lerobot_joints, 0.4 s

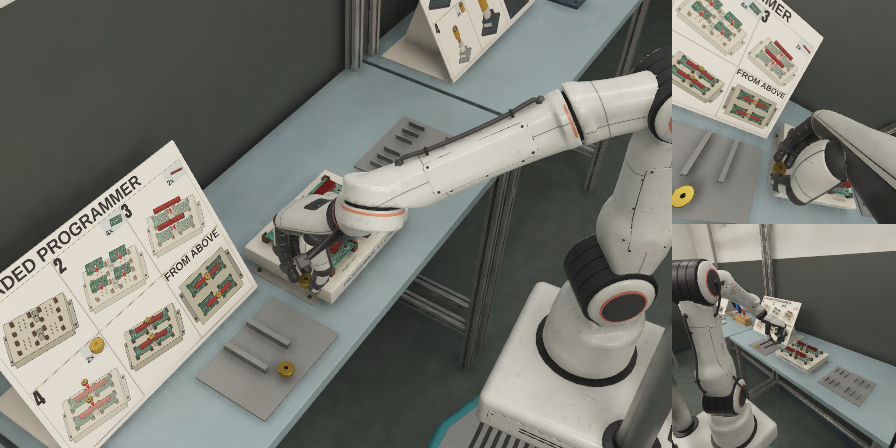R joints -36 -7 122 -57 60 64, 499 198 82, 0 0 -100, 93 -38 0, 18, tips 21 46 176, 34 85 178, 8 85 177, -15 61 79, -31 60 72. Torso joints 396. Base. Camera 20 961 1121, 34 -61 -71, -88 -48 0
{"j1.pos": -36.5, "j2.pos": -7.2, "j3.pos": 122.2, "j4.pos": -56.9, "j5.pos": 60.3, "j6.pos": 64.5, "grip.pos": 13, "thumb_x.pos": 21.2, "thumb_y.pos": 46.0, "thumb_z.pos": 176.2, "index_x.pos": 33.6, "index_y.pos": 85.4, "index_z.pos": 178.2, "middle_x.pos": 8.4, "middle_y.pos": 84.9, "middle_z.pos": 177.5, "ring_x.pos": -14.6, "ring_y.pos": 61.2, "ring_z.pos": 79.2, "little_x.pos": -31.1, "little_y.pos": 59.7, "little_z.pos": 72.0, "t1.pos": 395.7, "forward.pos": 0.0, "left.pos": 0.0, "turn_left.pos": 0.0}

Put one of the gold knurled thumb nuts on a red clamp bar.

{"j1.pos": -21.8, "j2.pos": -12.4, "j3.pos": 125.3, "j4.pos": -35.8, "j5.pos": 40.6, "j6.pos": 30.7, "grip.pos": 2, "thumb_x.pos": 22.5, "thumb_y.pos": 55.9, "thumb_z.pos": 173.4, "index_x.pos": 32.6, "index_y.pos": 79.8, "index_z.pos": 176.4, "middle_x.pos": 8.2, "middle_y.pos": 81.3, "middle_z.pos": 176.2, "ring_x.pos": -15.0, "ring_y.pos": 61.7, "ring_z.pos": 78.8, "little_x.pos": -30.4, "little_y.pos": 59.6, "little_z.pos": 72.0, "t1.pos": 395.7, "forward.pos": 0.2, "left.pos": 0.3, "turn_left.pos": 0.0}
